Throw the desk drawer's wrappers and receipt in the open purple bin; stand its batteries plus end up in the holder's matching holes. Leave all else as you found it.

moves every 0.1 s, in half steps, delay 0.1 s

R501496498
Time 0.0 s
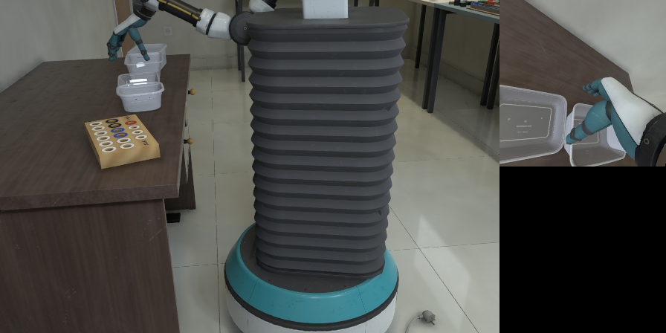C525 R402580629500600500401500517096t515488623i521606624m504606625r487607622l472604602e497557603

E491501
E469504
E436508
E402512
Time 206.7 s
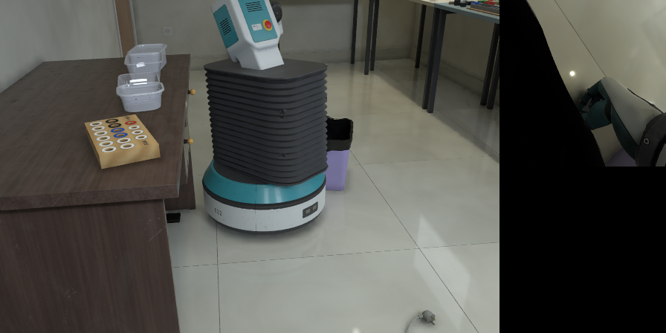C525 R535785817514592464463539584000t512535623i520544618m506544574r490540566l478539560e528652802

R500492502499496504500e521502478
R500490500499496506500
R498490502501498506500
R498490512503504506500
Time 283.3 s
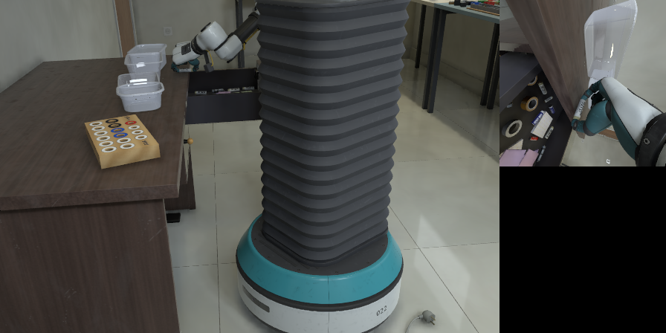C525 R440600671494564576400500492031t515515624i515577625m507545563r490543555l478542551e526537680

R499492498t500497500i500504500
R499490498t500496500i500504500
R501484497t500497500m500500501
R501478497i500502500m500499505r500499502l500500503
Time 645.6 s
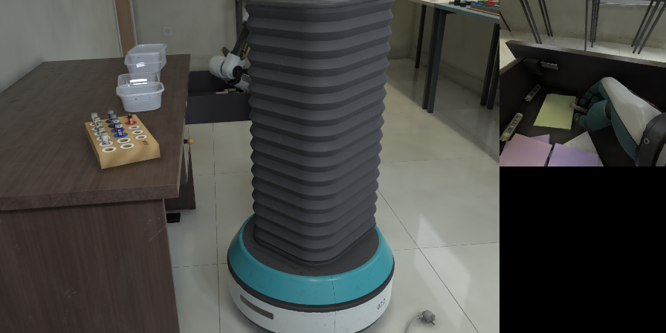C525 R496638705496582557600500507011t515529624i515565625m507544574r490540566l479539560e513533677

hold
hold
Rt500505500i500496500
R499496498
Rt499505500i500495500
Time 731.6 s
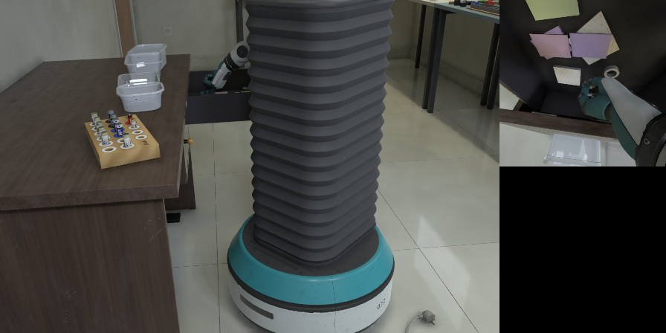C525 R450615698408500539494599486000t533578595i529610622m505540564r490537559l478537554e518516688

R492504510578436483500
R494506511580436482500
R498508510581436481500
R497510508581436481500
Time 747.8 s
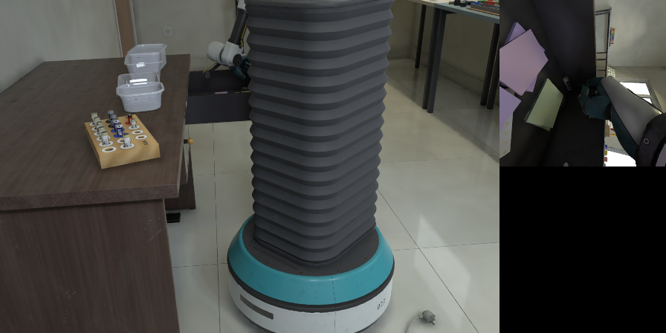C525 R497628723570570512491491599000t533578595i529609622m505540564r490537559l478537554e507525683

R490532498
R495526498
R497518497
R498514496
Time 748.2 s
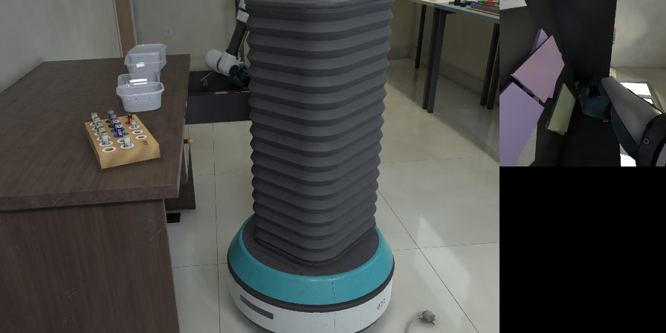C525 R496634723570570512491491599000t533578595i529609622m505540564r490537559l478537554e506533677

R492508497
R484502498
R475500498
R467498500i503498500
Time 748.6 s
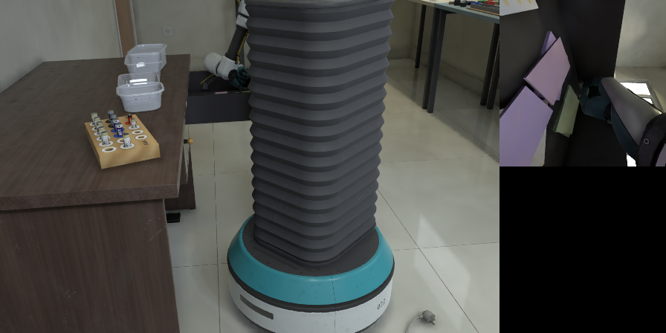C525 R494636723570570513491490599000t533578595i526611621m505540564r490537559l478537554e504535675

R463498497i504499500
R465498496
R469498494i505499500
R475498494i505499500
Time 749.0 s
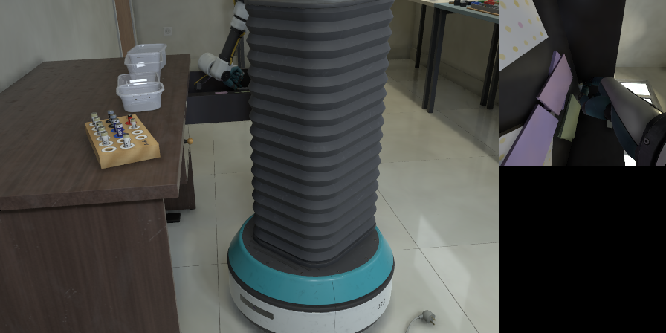C525 R488636723570570513491490599000t533578595i526610621m505540564r490537559l478537554e500537673

R484494494i505499500
R492486497i505499501
R497478499i505498501
R499472498i503499501
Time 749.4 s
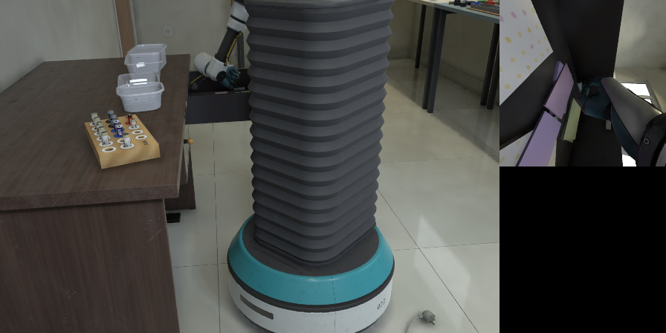C525 R485634723570570513491491599000t533578595i531609622m505540564r490537559l478537554e500535675

R501464497i500501500
R500462496i497501500
R501472497
hold
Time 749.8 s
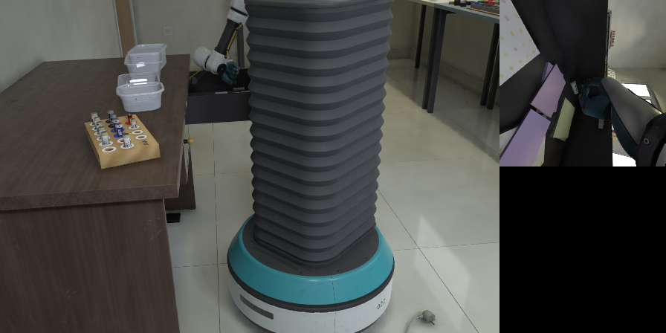C525 R485629723570570513491491599000t533578595i530610622m505540564r490537559l478537554e500529680

hold
R501496497
hold
hold
R500474500
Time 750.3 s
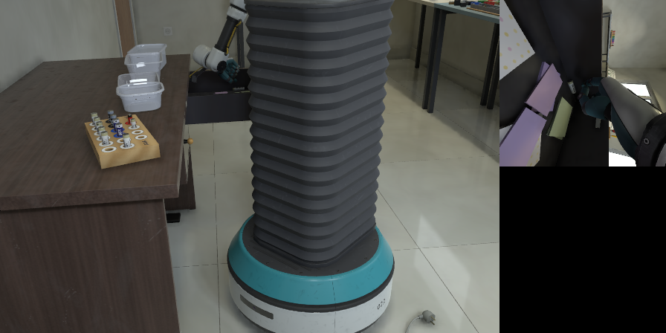C525 R485628722570570512491491599000t533578595i529610622m505540564r490537559l478537554e500528681

R502452499503502501500
R511428500516514510500
R523422498530530522500
R528428505544548535500
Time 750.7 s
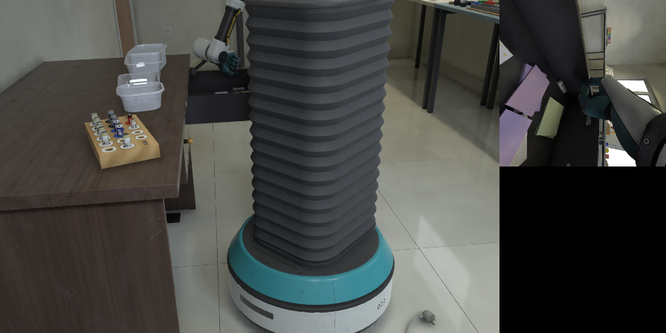C525 R488616723565575514504479598000t533578595i529609622m505540564r490537559l478537554e497515688

R520444511550560543500i499500499
R494462516548574542500
R465474516535582535500
R435486512510582528500i500501500
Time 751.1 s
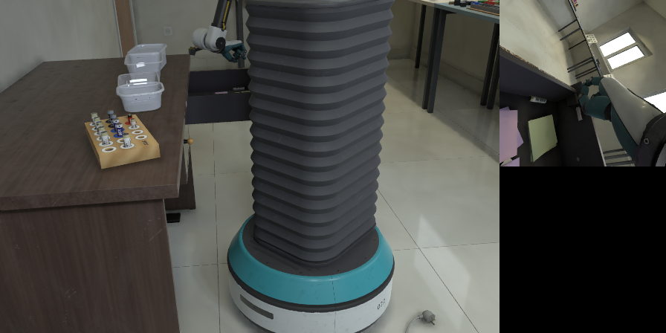C525 R487610726551586511549461578000t533578595i528609621m505540564r490537559l478537554e487506690

R417494506486576528500
R416500503471560533500
R430504501468542536500
R449508503474522534500
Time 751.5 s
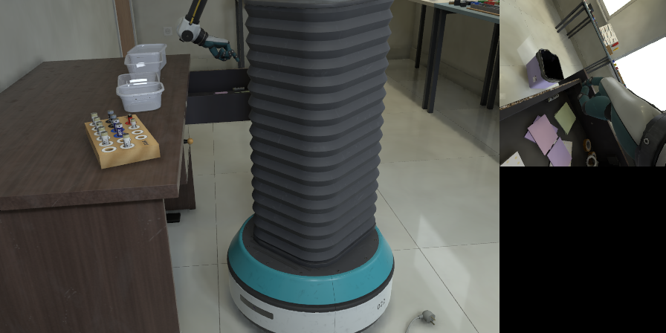C525 R471612726531593480583484553000t533578595i529610621m505540564r490537559l478537554e476507686

R464508503480510529500
R480504500489502518500
hold
hold
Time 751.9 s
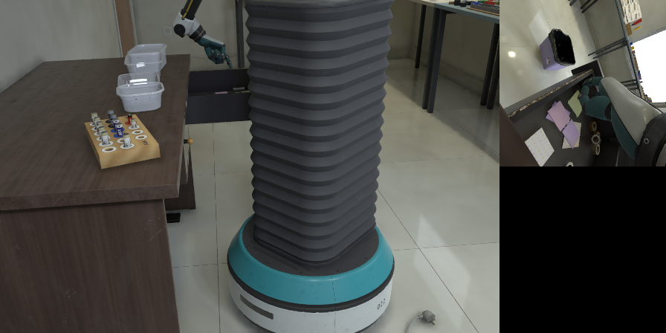C525 R465613727516594470586501550000t533578595i529610621m505540564r490537559l478537554e475508685

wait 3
R505494496
R506494493
hold
hold
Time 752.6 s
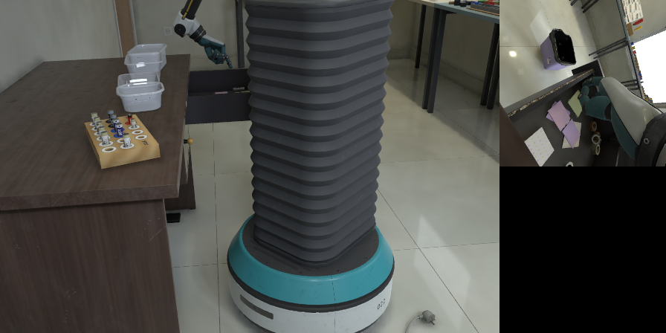C525 R465613726517594470586501550000t533578595i529610621m505540564r490537559l478537554e475507686

hold
Rt499498502
Rt498484516i496499501m500501502
Rt494457529i491497502m501501505r500501501l500501501
Rt489432527i489496502m501503508r500501503l501501503
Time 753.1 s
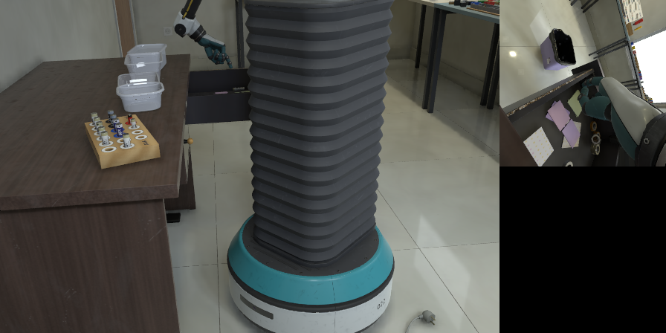C525 R465613726517594470586501550000t531561612i524609622m506541566r490537559l478537555e475507686

Rt486430512m501502507r500502506
Rt488451500i495498501m500502505l501501504
Rt493475496m500501503
hold
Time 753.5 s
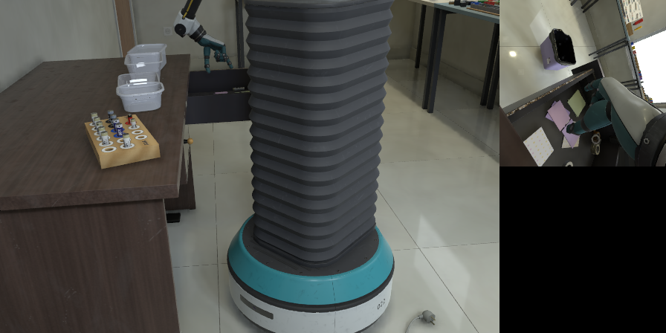C525 R465613726517594470586501550069t516491624i515606623m506543574r490539565l479539559e475507686

Rr500501501
hold
R505494496495494498500t500511501i500483502
R512494492483482497500
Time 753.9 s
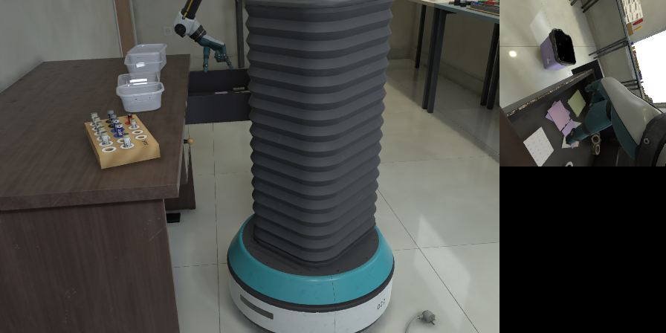C525 R466613726517594469586501551066t515491624i515601625m506543574r490540566l479539560e475507686

R520494487467468495500t499514501i500486501
R528492483452452495500t499512500i500497500
R532492479441442496500t500506500i500497500
R534492478436434498500t500505500i500497500
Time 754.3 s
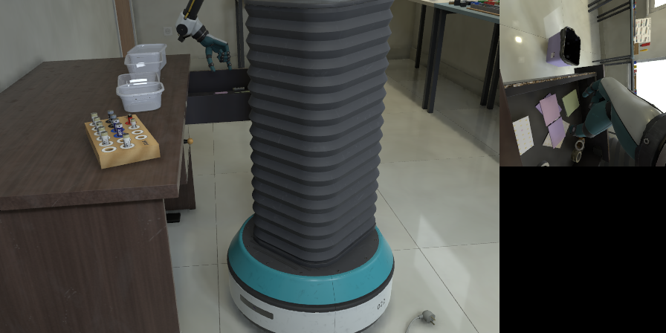C525 R472613722535578448565520574044t515506624i515587626m506543574r490540566l479539560e477508686

R533496476434430499500t500504500i500497500
R530496480435428501500t500501500i500501500
R525498482437424502500t500505500i500496500m500500499r500500499l500500499
R519500485438420504500t500501500i500498500m499500500r500500501l500501500
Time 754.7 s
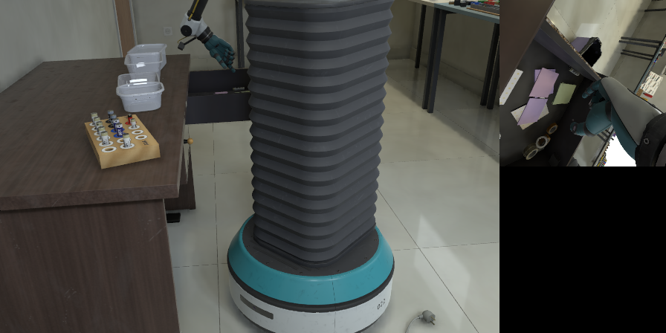C525 R478612719562554443525555580038t515511625i515584626m506543574r490540565l479539559e479509687

R513504485440418503500t500503500i500497500m500500499r499500500
R509506487443418504500t500499500i500501500m500500501r500500501l500500501
R508506488444416503500t500503500i500496500m501500500r500500499l500500499
R507506490444416501500t500499500i500500499r501500500l500499500
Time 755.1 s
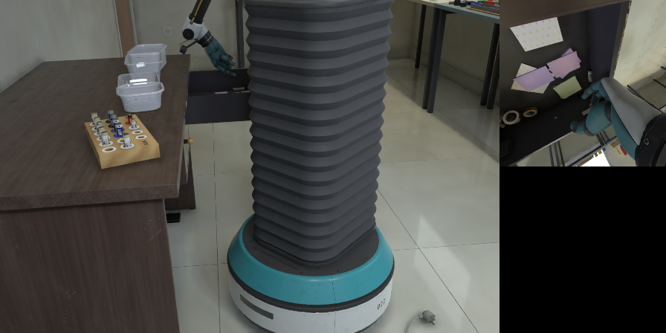C525 R480613718585539463489580559037t515511625i515583626m506543574r490540566l478539560e480510686

R506508493445414499500i500501500r499500500
R503508492444414497500m499500500r500500501
R505508491445414494500i500501500
R504508494446414492500
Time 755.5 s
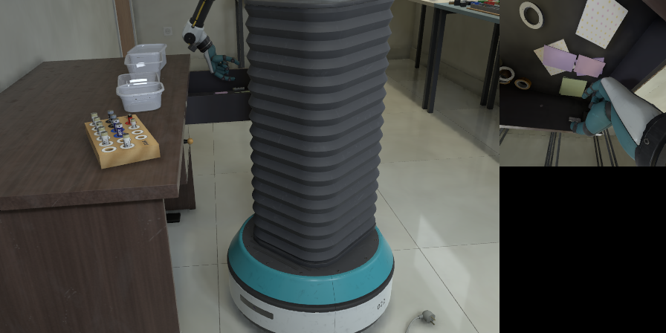C525 R482615719595530504470594513038t515511625i515584626m506543574r490540566l478539560e481512686

R505510496445414490500
R505510496444414488500
R505506496456432489500
R503500497478464495500
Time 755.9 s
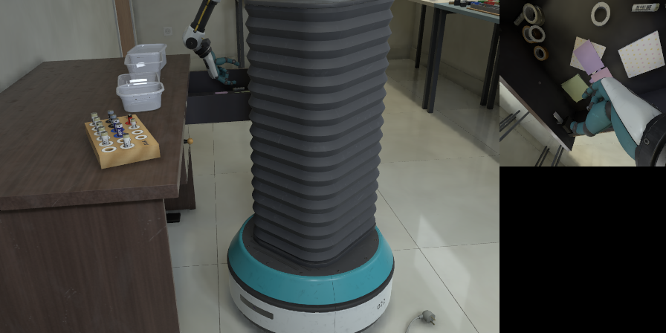C525 R482618720583532545485592463038t515511625i515583625m506543574r490540566l478539560e483515685

R502496499493488499500
hold
hold
hold
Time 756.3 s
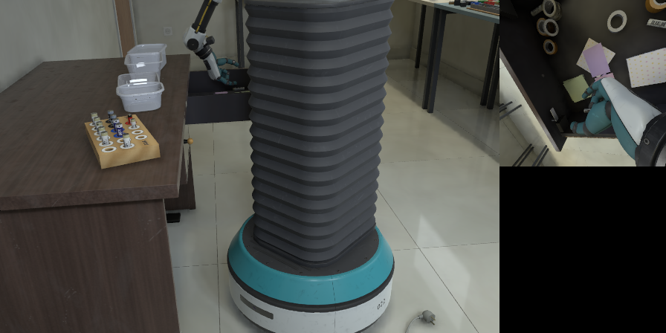C525 R482619721582533546485591461038t515511625i515583625m506543574r490540566l478539560e483514685

hold
R499496498
hold
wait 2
R501500497481468493500
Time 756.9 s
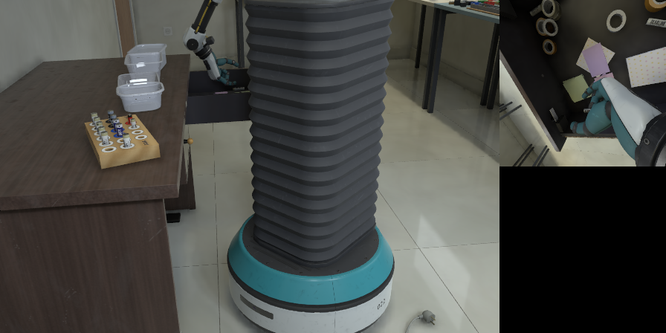C525 R482619721582533546485591461038t515511625i515583625m506543574r490540566l478539560e483515685

R503506497460436485500
R504510498447418480500
R504510500446416478500
R503508503448416477500
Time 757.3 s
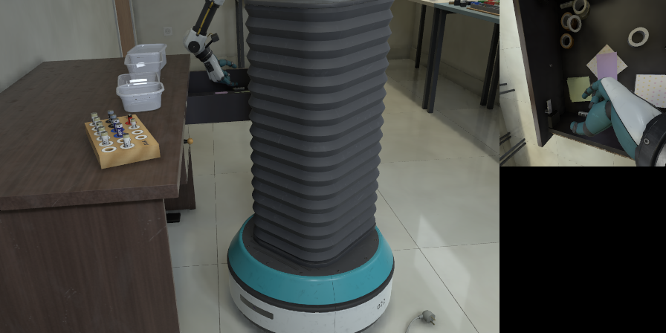C525 R481621722559542569520575437038t515511625i515583625m506543574r490540566l478539560e485517685

R502508505449416475500
R503510507450418472500
R502510510449416470500
R501510513451416469500
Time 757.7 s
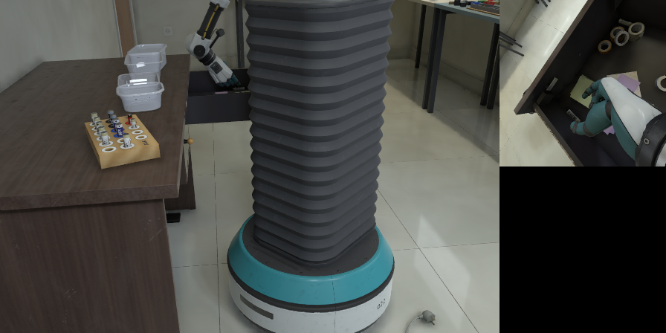C525 R481624724530558576561549438038t515511625i515583625m506543574r490540566l478539560e489519684

R503510516454416466500
R503510521458420466500
R504510523462426469500
R506508524468436473500
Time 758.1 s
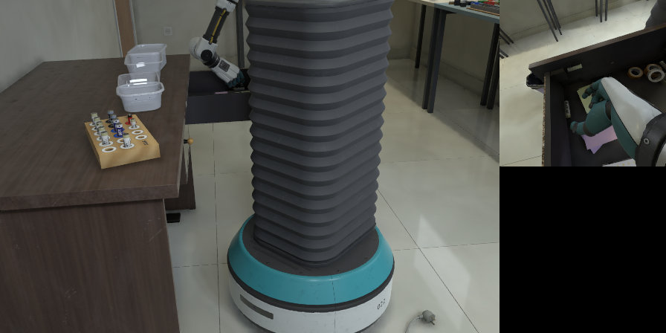C525 R480628728503578563596514478038t515511625i515583625m506543574r490540566l478539560e493522684

R507506521475446478500
R507504516482460484500
R507502510486474489500
R504500505493486494500
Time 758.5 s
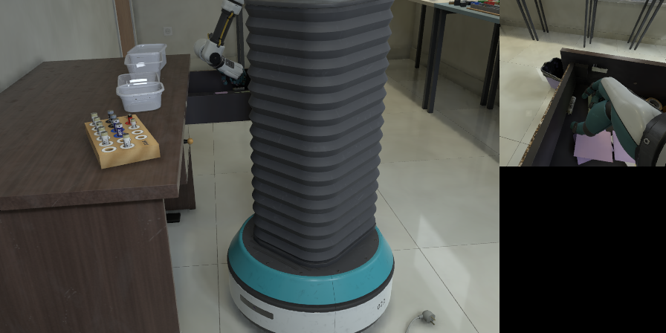C525 R481630731497586551600501505038t515511625i515583625m506543574r490540566l478539560e496523684

hold
R499496498
hold
hold
hold
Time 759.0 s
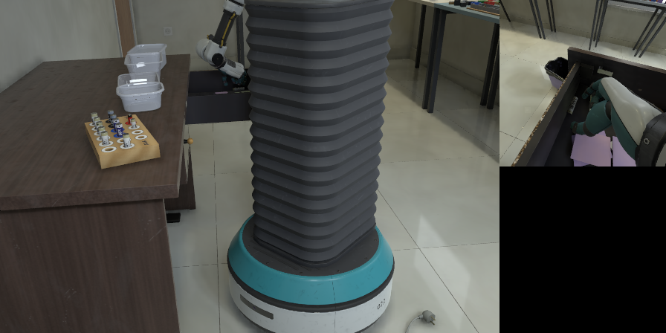C525 R481631731496587550600500508038t515511625i515583625m506543574r490540566l478539560e497523684

hold
R506500508
R513508518
R515516524500498500500
R514520522
R509520516
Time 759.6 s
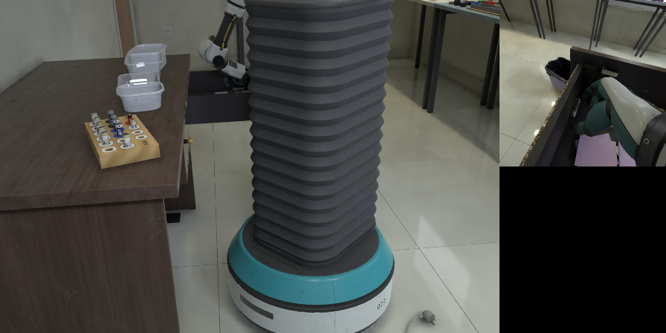C525 R483634736496587550600500509038t515511625i515583625m506543574r490540566l478539560e498528680

R508520507
R503516501
R502510499
hold
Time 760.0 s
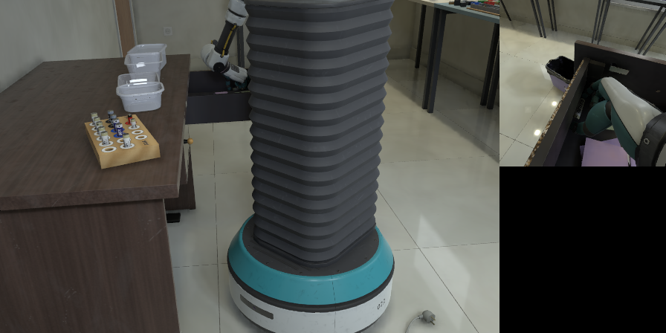C525 R484638737496587550600500509038t516511624i515583625m506543574r490540566l478539560e497534676

R501502497
Rt499499500
hold
hold
Rt499505500i500495500
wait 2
Ri500495500
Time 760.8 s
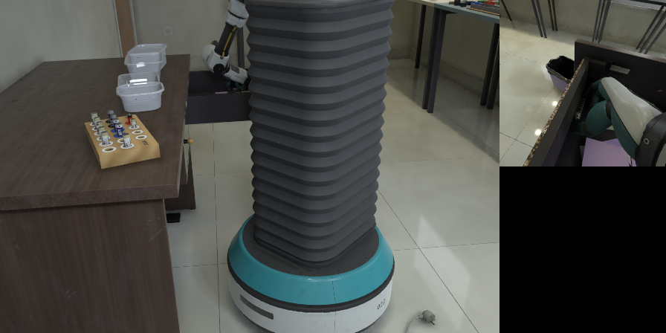C525 R484638737495587550600500509036t516512624i515581625m506543574r490540566l478539560e497534675

hold
Rt499500500i500495500
hold
Ri500495500
hold
Rt499502500i500499500
Rt499507500i500494500m501500499r500500498l501501499
Rt499512499i500490499m501500497r500500497l501500497
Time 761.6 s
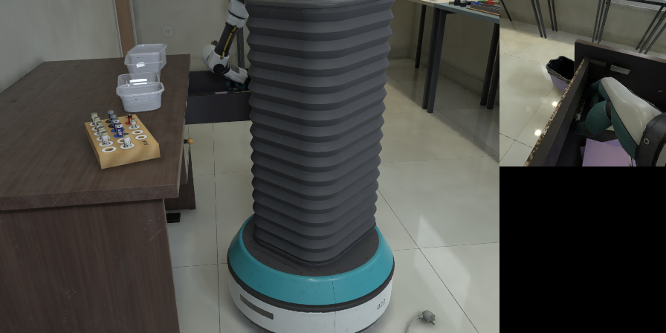C525 R484638737496587550600500509034t516511624i516578626m506543573r490540565l479539559e497535675

Rt500513499i501488498l501500497
Rt500514499i501489498m500500497r500500497l501500497
Rm500500497r500500497
Ri500491499m500500497r500500497l500500498
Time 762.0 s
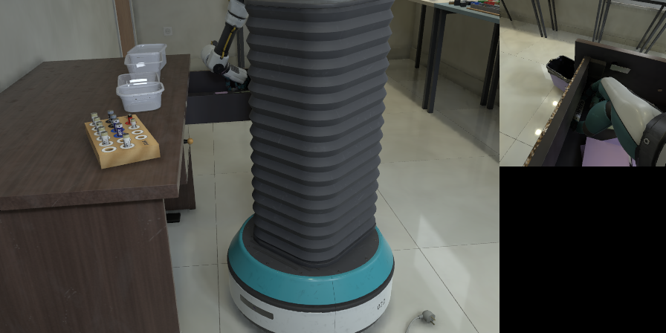C525 R484638737495587550600500509031t517513624i516574625m507543569r491540562l479539556e497534675

Rt499514499m500500497r500500497l500500498
hold
R501492497t499514498i500490498m500500497r500501497l500501498
R500482496502500499500
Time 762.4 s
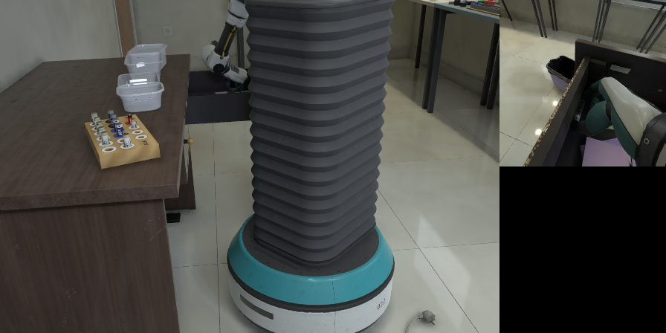C525 R484638737495587550600500509030t516514625i516574625m507544566r491540559l479539553e497534675

R491462491505500502500m500500497l500501498
R478446481510500508500i501489498m500501498r499501498
R465440461527506521500
R455444444543512531500
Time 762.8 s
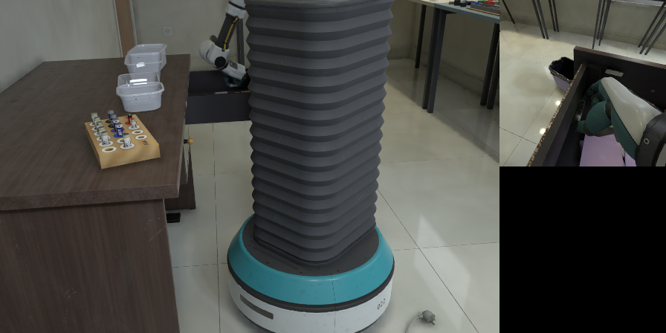C525 R479628733489579560599508508029t515515624i515575625m507544563r490541556l479540551e498523684

R454448433551518545500t501512499m500501499r500502499l500501499
R463448431553522555500
R471450432551526565500
R474450433547528571500
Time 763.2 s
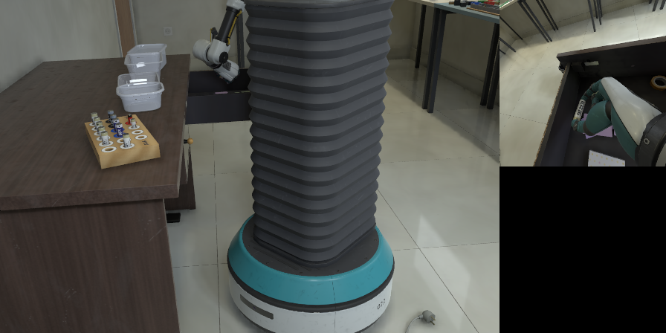C525 R471618721476548585590543501030t515515624i515575625m507545562r490543556l478541551e500520686

R477450434540528579500
R476448432535528583500
R477448434528528586500
R477448434522528589500
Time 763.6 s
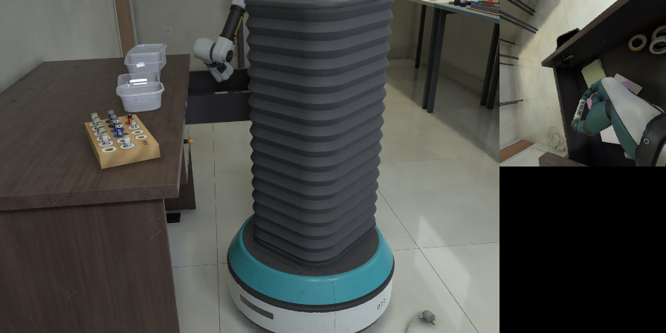C525 R466607709477514596554584501030t515515625i515575625m507545562r490543556l478541551e503520686

R478450436517526591500
R476452436511524594500
R473452435503524595500
R474452437497524596500
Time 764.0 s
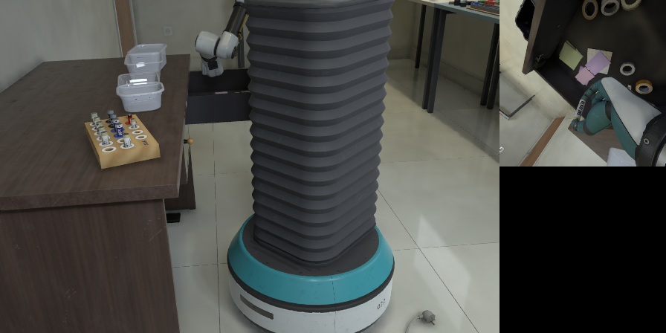C525 R462597697490498599495600501030t515515625i515575625m507545562r490543556l478541551e506520687

R470454434491526596500
R469460435485524594500
R464464435477522591500
R462470436471522592500
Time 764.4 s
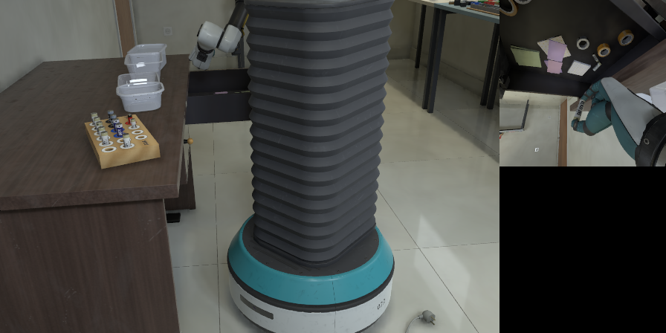C525 R457591686504506600443582497030t515515625i515575625m507545562r490543556l478541551e508520687

R457476434461522590500
R454484431455520586500
R451492430448516580500
R451500430445516573500
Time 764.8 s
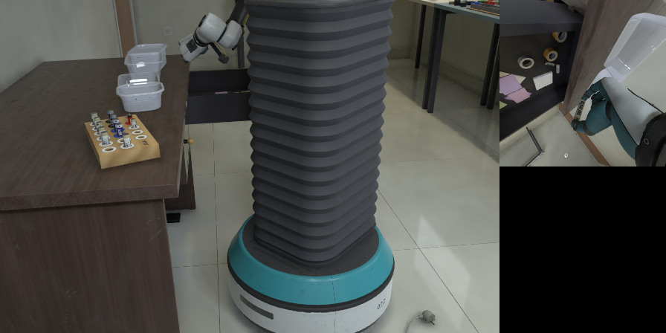C525 R448589673504538592407535490030t515515625i515575625m507545562r490543556l478541551e508521686

R457510438447512559500
R463518447455510546500
R478528466472506526500
R491536484
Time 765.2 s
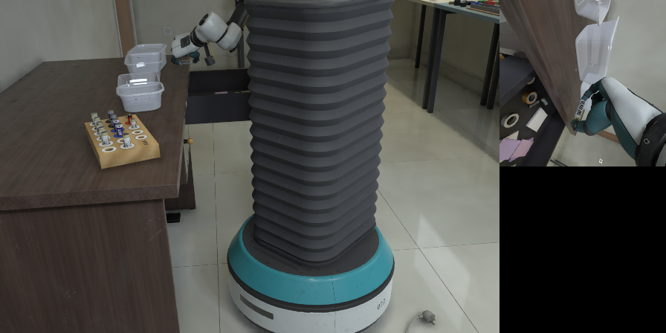C525 R440595662494564577400500492030t515515625i515575625m507545562r490543556l478541551e510525684

R498534496
R502526499
R502514499
R502510499
